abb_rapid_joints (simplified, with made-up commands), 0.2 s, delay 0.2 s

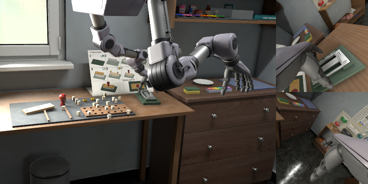R joints -19 28 129 16 -71 18, 385 -348 1072, 0 0 -100, 100 0 0, 96, tips 15 -12 123, 26 105 124, 5 106 125, -16 106 122, -40 102 103. L joints 21 13 54 38 -46 -45, 549 349 860, 0 1 -100, -91 41 1, 69, tips 15 11 123, 26 -102 126, 5 -44 80, -11 -40 66, -27 -37 59. Torso joints 668. Base. Camera -688 -1052 1413, 61 74 -29, 78 -62 6
T_ROB_R: MoveAbsJ [-18.7,28.0,129.5,16.2,-71.3,18.4], v10, fine, tool0;
T_ROB_R: g_MoveTo 96.0;
T_ROB_R: Set_thumb [15.0,-12.0,123.1];
T_ROB_R: Set_index [25.9,105.4,124.4];
T_ROB_R: Set_middle [5.0,106.3,125.3];
T_ROB_R: Set_ring [-16.1,106.2,121.7];
T_ROB_R: Set_little [-39.7,102.0,103.2];
T_ROB_L: MoveAbsJ [20.6,13.1,54.1,38.1,-46.0,-45.2], v10, fine, tool0;
T_ROB_L: g_MoveTo 69.2;
T_ROB_L: Set_thumb [14.7,11.2,123.2];
T_ROB_L: Set_index [25.6,-102.0,125.6];
T_ROB_L: Set_middle [5.0,-43.9,80.0];
T_ROB_L: Set_ring [-11.3,-40.0,65.8];
T_ROB_L: Set_little [-27.0,-37.5,59.1];
Set_torso [668.2];
Set_base [0.0,0.0,0.0];

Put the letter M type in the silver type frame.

T_ROB_L: MoveAbsJ [19.9,13.2,55.1,37.7,-46.0,-44.2], v20, fine, tool0;
T_ROB_L: g_MoveTo 69.5;
T_ROB_L: Set_thumb [15.2,8.1,123.4];
T_ROB_L: Set_index [26.0,-103.8,125.0];
T_ROB_L: Set_middle [5.0,-43.1,75.1];
T_ROB_L: Set_ring [-11.5,-40.4,65.9];
T_ROB_L: Set_little [-27.4,-38.1,59.3];
